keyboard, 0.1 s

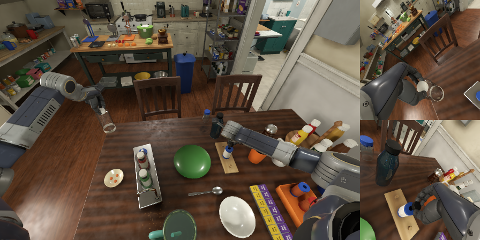R 285 635 445, 0 100 0, 76 0 64, 18, tips 15 29 124, 24 63 126, 6 61 126, -10 43 56, -22 41 51. L -380 442 506, 0 100 0, 12 0 -99, 24, tips 14 -26 124, 22 -65 126, 3 -64 124, -10 -43 56, -22 -42 51. Base. Camera 778, 0 71 70, 100 0 0

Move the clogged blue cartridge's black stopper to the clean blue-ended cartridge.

R> x15 L> x15
